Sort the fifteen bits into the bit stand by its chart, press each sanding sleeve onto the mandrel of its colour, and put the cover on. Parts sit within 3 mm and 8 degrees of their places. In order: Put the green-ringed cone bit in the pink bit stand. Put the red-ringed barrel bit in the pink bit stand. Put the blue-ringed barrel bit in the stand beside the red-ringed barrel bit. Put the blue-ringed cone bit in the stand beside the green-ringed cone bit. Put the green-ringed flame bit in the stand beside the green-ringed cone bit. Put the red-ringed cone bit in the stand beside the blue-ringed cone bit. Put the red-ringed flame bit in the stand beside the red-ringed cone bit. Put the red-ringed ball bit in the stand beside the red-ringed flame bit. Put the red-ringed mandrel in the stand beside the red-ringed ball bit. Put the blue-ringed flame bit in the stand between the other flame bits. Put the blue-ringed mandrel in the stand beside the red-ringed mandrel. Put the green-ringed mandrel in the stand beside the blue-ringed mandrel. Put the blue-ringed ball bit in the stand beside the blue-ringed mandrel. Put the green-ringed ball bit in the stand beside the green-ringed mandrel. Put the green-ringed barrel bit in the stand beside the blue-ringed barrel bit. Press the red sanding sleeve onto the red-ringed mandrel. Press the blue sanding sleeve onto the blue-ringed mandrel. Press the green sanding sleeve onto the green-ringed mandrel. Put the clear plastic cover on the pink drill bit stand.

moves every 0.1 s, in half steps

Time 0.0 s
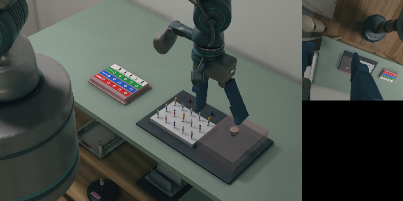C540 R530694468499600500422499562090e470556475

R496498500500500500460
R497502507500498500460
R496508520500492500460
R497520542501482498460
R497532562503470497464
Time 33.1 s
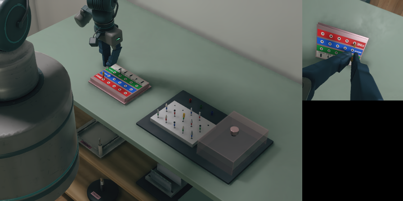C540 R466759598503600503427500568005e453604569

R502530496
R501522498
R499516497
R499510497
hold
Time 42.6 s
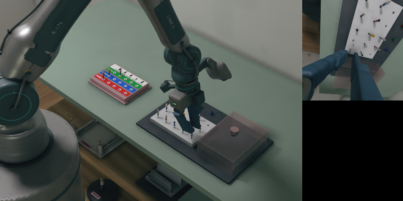C540 R534759521518598497567490574015e477613505

hold
hold
hold
R495496502
hold
hold
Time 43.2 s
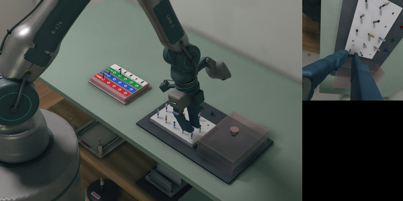C540 R533759522518598497567490574015e477613506

R496498498500502500500
hold
hold
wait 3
R499504497500500500497
R499512493502498501500
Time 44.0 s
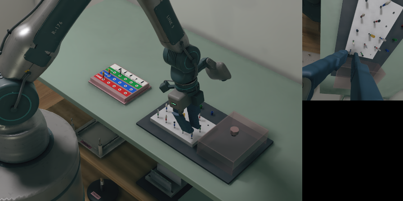C540 R533760521518598497567490573015e477613506

R501524492
R502532495
R503530499
R501522498
R499512497
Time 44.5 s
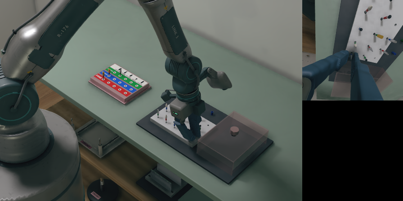C540 R534767520517598498567490574012e482618506

R498508499
hold
hold
hold
R498496499500500500488
hold
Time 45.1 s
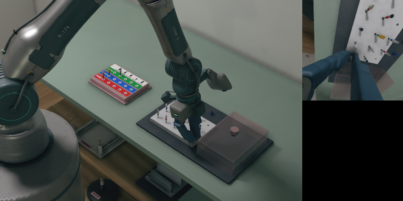C540 R535768520517598498567490574012e483619507

hold
hold
hold
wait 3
R498488499
R498476499
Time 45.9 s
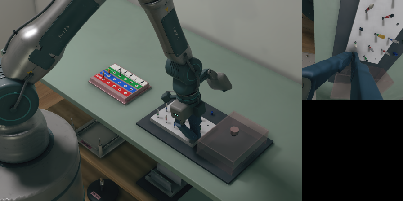C540 R535767520517599498567490574004e483618506

R497462501
R497452501
R496448500
R495448502
R480458520
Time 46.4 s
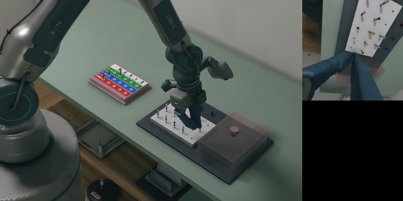C540 R534756520517598498567490574004e475611504

R463470543
R443484564
R433492577
R427498581
R429498582
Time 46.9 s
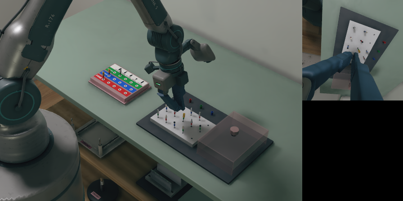C540 R521752536518598497567490574004e466608512

R429498582
R428498584
R426500583
R427500581
R429500582500500500500
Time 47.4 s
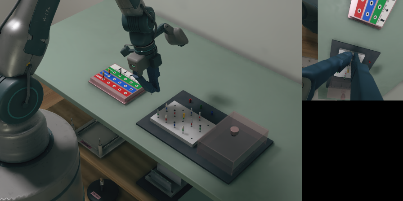C540 R503752558518598497567490574004e456608523

R429498582
R429498582
R427498581502500501500
R429500582
R430502578
